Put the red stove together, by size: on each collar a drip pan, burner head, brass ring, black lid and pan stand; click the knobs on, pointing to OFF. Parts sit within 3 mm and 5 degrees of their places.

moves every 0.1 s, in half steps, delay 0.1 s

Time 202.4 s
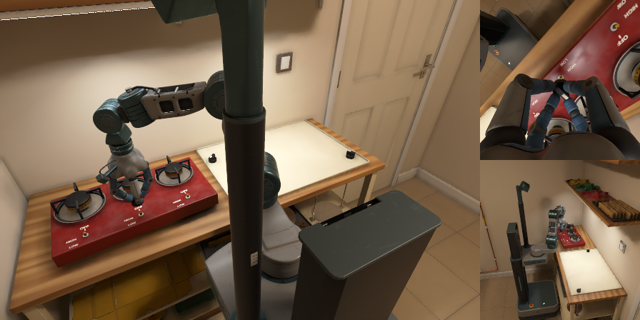C534 R417641415500600500452500588029t500475656i522500658m500523655r487500658e488563416

R501536502
R500528500
R500518500
R500512500
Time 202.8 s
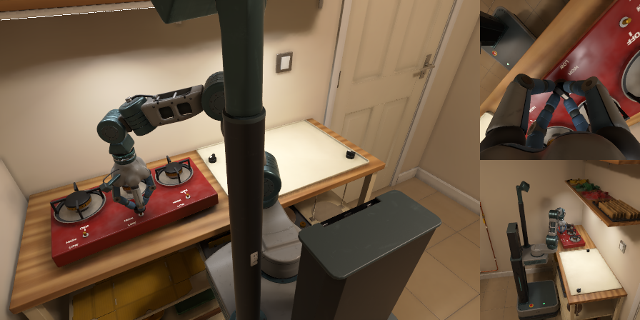C534 R417648415500600500453500588029t500475656i522500658m500523655r487500658e486564416

R500510500
R500510500
R500510500
R500510500
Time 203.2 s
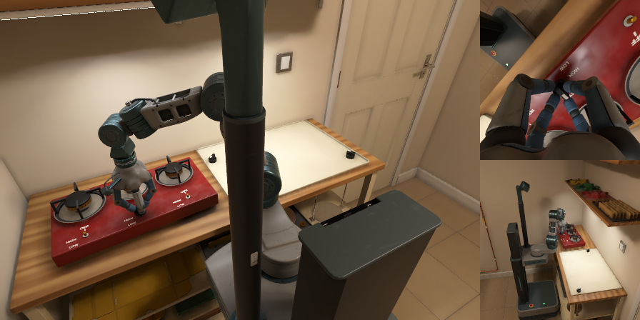C534 R416650415500600500453500588029t500475656i522500658m500523655r487500658e486565416

R500508500
R500506500
R501504502
hold
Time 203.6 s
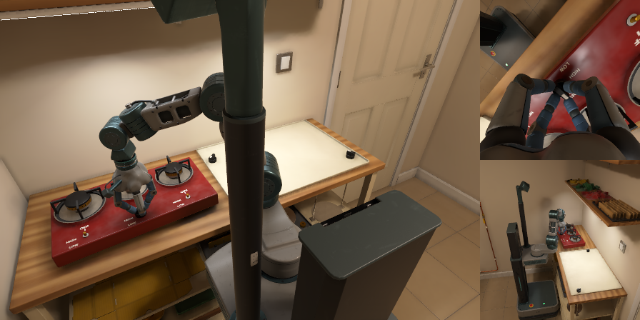C534 R416652415500600500453500588029t500475656i522500658m500523655r487500658e485565416

hold
R500510500t500530481i451500458m500457467r547500456
R500518500t500535476i446500448m500452458r551500445
R500524500t500536475i445500447m500452457r552500444
R500530500
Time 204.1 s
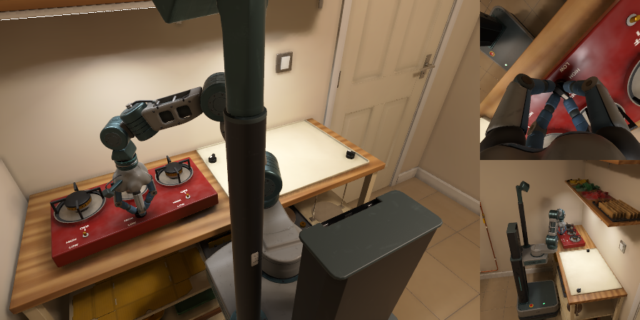C534 R417652415499600500453500588029t500475655i522500658m500523655r487500658e485565416

R500532503
R498534501
R498536501
R498534501
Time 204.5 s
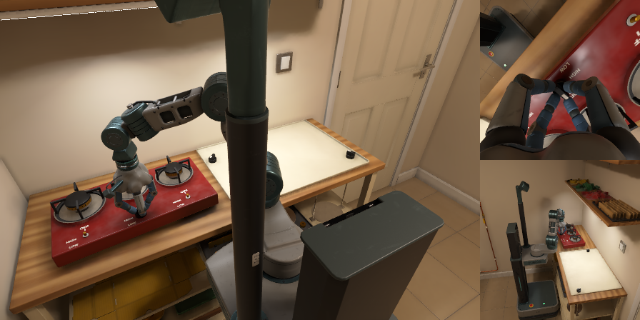C534 R417653415499600500453499588028t500475655i522500658m500523655r487500658e485565416

R498526501
R498516501
R500506503
R501498502
hold
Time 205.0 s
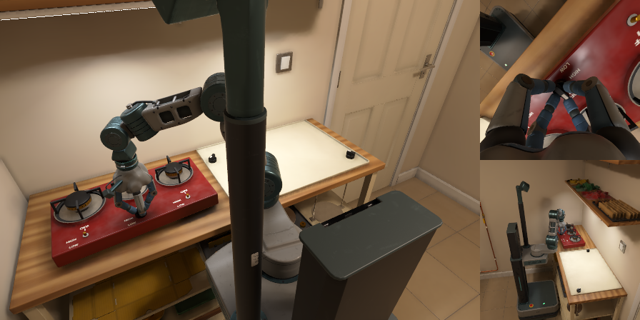C534 R417653415499600500453500588028t500475655i522500658m500523655r487500658e486565416

hold
R500496500
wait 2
R500500500500500500500
hold
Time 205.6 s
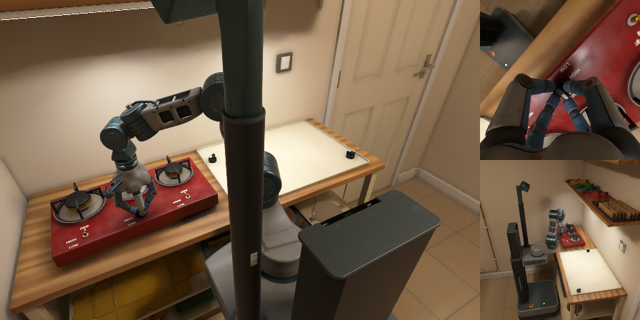C534 R417653415500600500453500588028t500475655i522500658m500523655r487500658e486565416

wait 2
Rt500523488i460500473m500466478r538500471
R501498502t500504498i492500497m500494497r507500496
R500496503t500498500i502500500m500502500r498500500
Rt500497500i504500500m500504500r496500500
Rt500492500i512500500m500508500r488500500
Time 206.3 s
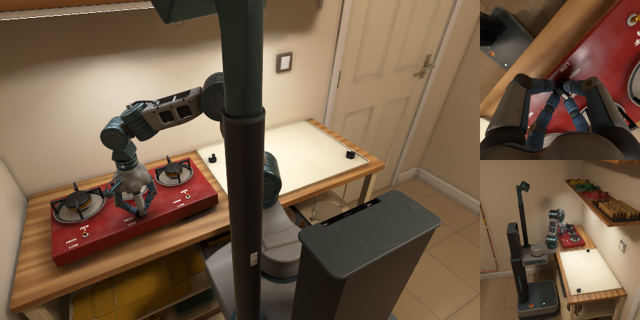C534 R417652415499600500453500588032t500473656i522500658m500524656r487500658e486565416

Rt500489501i513500500m500510501r479500500
Rt500490501i509500499m500506501
Rt500498501m500503501
Rt500504501r496500500
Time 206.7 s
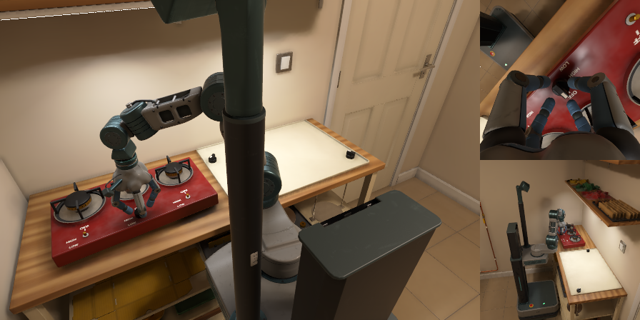C534 R416652415500600500453500588049t500464656i533500658m500532656r473500658e486565416

Rm500501501
hold
hold
hold
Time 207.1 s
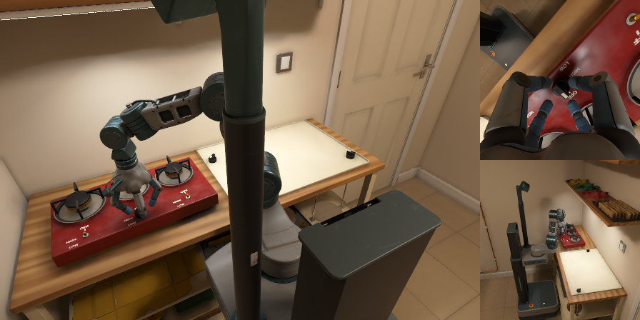C534 R417652415500600500453500588049t500466658i535500657m500534657r466500658e486565416

R502480503500484500500
R506458511500468500500r501500500
R518446534500458500500t500507498i490500497m500490497r511500496
R530450557500454500500t500502500i497500500m500498500r502500500
